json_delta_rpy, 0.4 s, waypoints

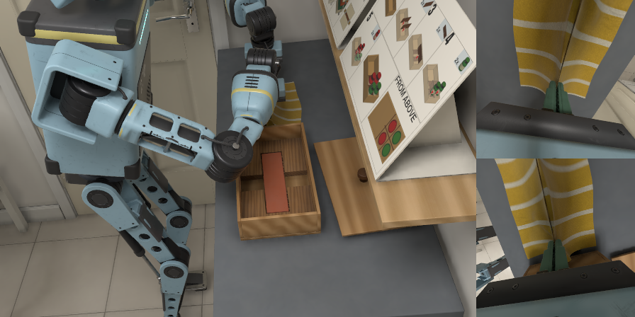R 400 33 71, 1 20 -98, 100 -1 1, 2. L 406 220 71, 0 10 -100, -100 3 0, 2. Camera 410 -1194 1038, -7 73 -68, 99 -1 -10

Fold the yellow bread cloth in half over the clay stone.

{"right": {"position": {"x": -2.1, "y": -4.5, "z": 96.0}, "rotation": {"roll": -0.2, "pitch": 0.2, "yaw": 0.1}, "grip": 0.03}, "left": {"position": {"x": 0.4, "y": -1.9, "z": 81.9}, "rotation": {"roll": -4.8, "pitch": 0.3, "yaw": 0.4}, "grip": 0.03}}
